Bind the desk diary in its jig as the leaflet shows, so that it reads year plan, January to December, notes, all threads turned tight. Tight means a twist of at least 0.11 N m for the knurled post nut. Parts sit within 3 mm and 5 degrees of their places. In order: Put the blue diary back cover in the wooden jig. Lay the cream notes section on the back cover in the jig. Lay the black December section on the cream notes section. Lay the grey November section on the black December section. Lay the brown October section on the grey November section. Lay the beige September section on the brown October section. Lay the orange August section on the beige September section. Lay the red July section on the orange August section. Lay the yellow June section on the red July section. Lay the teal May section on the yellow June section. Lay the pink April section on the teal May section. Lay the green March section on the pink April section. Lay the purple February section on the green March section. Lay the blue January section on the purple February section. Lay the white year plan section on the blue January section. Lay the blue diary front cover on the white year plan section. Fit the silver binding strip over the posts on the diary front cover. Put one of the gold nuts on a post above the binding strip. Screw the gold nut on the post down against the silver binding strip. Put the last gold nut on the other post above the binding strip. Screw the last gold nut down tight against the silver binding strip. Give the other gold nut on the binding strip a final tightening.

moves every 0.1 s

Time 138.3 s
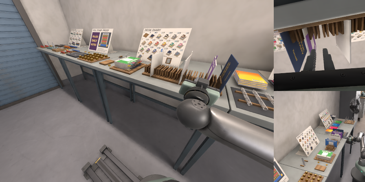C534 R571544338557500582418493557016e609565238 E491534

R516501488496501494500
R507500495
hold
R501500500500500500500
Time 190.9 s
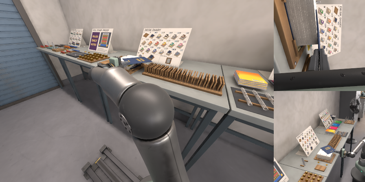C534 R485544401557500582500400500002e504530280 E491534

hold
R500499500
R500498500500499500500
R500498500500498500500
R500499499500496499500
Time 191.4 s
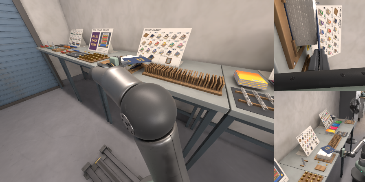C534 R485544401555500583500400500002e505529280 E491534

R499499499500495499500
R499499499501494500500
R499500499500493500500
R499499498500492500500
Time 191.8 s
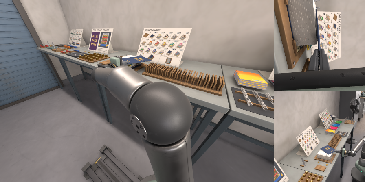C534 R485544401547500588500400500002e509528277 E491534

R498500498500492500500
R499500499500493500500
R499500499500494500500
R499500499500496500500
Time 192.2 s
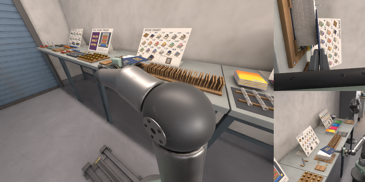C534 R484544400537500593500400500002e514526274 E491534

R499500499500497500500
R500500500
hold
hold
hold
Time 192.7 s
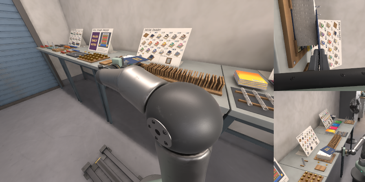C534 R484543400536500593500400500002e516526273 E491534

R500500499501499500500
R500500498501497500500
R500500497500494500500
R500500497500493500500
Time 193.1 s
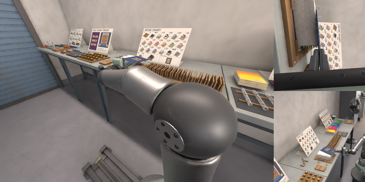C534 R484544399531500595500400500002e518525272 E491534

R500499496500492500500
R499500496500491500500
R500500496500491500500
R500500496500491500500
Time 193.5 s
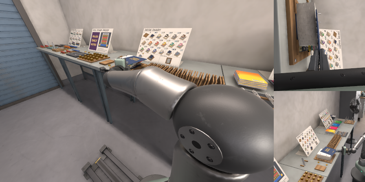C534 R484544397517500599500400500002e525524268 E491534

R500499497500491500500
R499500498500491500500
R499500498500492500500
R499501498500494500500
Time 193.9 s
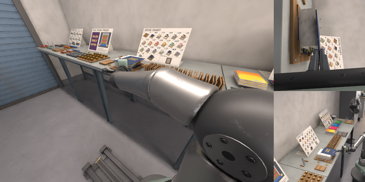C534 R483544396504500600500400500002e530523265 E491534

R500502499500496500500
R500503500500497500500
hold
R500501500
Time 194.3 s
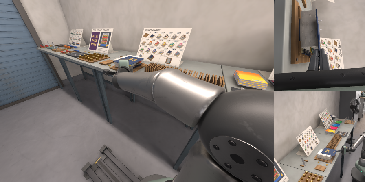C534 R483544396501500600500400500002e532523264 E491534

hold
hold
R500501500500500499514
hold
hold
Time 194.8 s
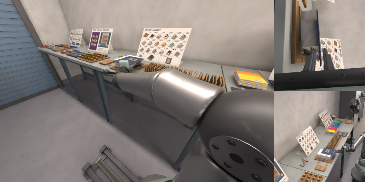C534 R483545396501500600500400500016e532523264 E491534

hold
R500499496500501500500
R499499487500503500500
R495496487500507500500
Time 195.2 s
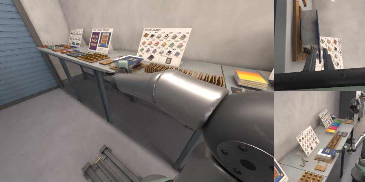C534 R483544393504500600500400500016e533523264 E491534

R488492496500513500500
R482490504500519500500
R480488507500522500500
R478488508500524500500e442513525
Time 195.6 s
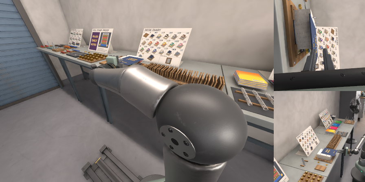C534 R475539394532500595500400500016e519525271 E491534

R477488507500524500500e438519526
R479489505500519500500
R486492505501512500500
R491495503501506500500
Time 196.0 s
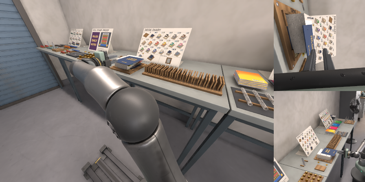C534 R468535397554500584500400500016e498532280 E491534

R494497502500503500500
hold
R498499501501501500500
hold
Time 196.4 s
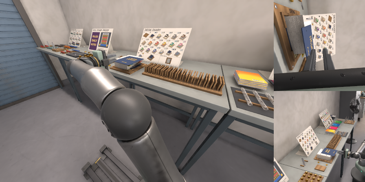C534 R466534397557500582500400500016e494534282 E491534

hold
hold
R502509502500501500500
R504518505500502500500
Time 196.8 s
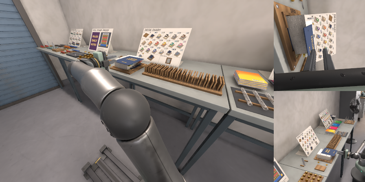C534 R467537398558500582500400500016e494534282 E491534

R506522508499503500500
R507519509
R508513510500501500500
R509506511
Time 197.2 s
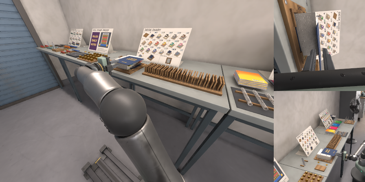C534 R470544402560500580500400500016e492536285 E491534

R508502511
R507500509
R504499505
R502499502
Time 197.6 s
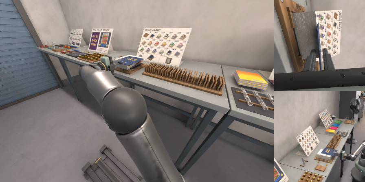C534 R472544405560500580500400500016e493536287 E491534

R500500501
R500500501500500500484
R500500500
hold
